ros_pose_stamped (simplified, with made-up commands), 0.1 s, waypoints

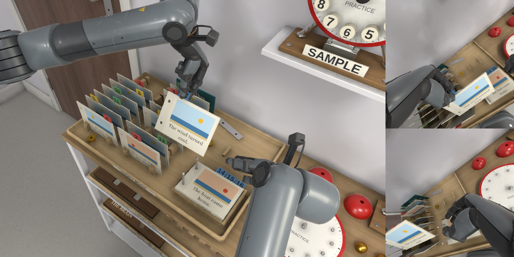R 613 -163 170, -13 93 -35, 69 -17 -70, 18, tips 17 30 124, 25 64 125, 6 64 124, -13 40 67. L 642 23 248, -48 -6 -87, -87 -10 49, 0, tips 16 -41 123, 24 -54 124, 6 -53 124, -13 -42 57. Base. Camera 252 -340 727, 50 43 -75, 67 -74 2
right_pose: {position: {x: 0.6130, y: -0.1625, z: 0.1698}, orientation: {x: -0.746, y: -0.345, z: -0.163, w: 0.545}}
right_gripper: {position: 0.0179}
right_thumb: {thumb_x: 0.0166, thumb_y: 0.0298, thumb_z: 0.1236}
right_index: {index_x: 0.0251, index_y: 0.0645, index_z: 0.1246}
right_middle: {middle_x: 0.0056, middle_y: 0.0639, middle_z: 0.1245}
right_ring: {ring_x: -0.0131, ring_y: 0.0399, ring_z: 0.0665}
left_pose: {position: {x: 0.6416, y: 0.0229, z: 0.2480}, orientation: {x: 0.724, y: -0.643, z: -0.167, w: 0.187}}
left_gripper: {position: 0.0000}
left_thumb: {thumb_x: 0.0165, thumb_y: -0.0409, thumb_z: 0.1227}
left_index: {index_x: 0.0241, index_y: -0.0539, index_z: 0.1240}
left_middle: {middle_x: 0.0056, middle_y: -0.0534, middle_z: 0.1240}
left_ring: {ring_x: -0.0135, ring_y: -0.0421, ring_z: 0.0572}
base: {forward: 0.0000, left: 0.0000, turn_left: 0.000}

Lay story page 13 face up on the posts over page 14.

right_pose: {position: {x: 0.6189, y: -0.1309, z: 0.1821}, orientation: {x: -0.687, y: -0.399, z: -0.238, w: 0.558}}
right_gripper: {position: 0.0177}
right_thumb: {thumb_x: 0.0167, thumb_y: 0.0295, thumb_z: 0.1234}
right_index: {index_x: 0.0249, index_y: 0.0646, index_z: 0.1246}
right_middle: {middle_x: 0.0056, middle_y: 0.0636, middle_z: 0.1244}
right_ring: {ring_x: -0.0134, ring_y: 0.0408, ring_z: 0.0654}
left_pose: {position: {x: 0.6411, y: 0.0226, z: 0.2487}, orientation: {x: 0.724, y: -0.644, z: -0.165, w: 0.185}}
left_thumb: {thumb_x: 0.0216, thumb_y: -0.0703, thumb_z: 0.1076}
left_index: {index_x: 0.0231, index_y: -0.0402, index_z: 0.1181}
left_middle: {middle_x: 0.0056, middle_y: -0.0398, middle_z: 0.1165}
left_ring: {ring_x: -0.0133, ring_y: -0.0414, ring_z: 0.0577}
base: {forward: 0.0000, left: 0.0000, turn_left: 0.001}
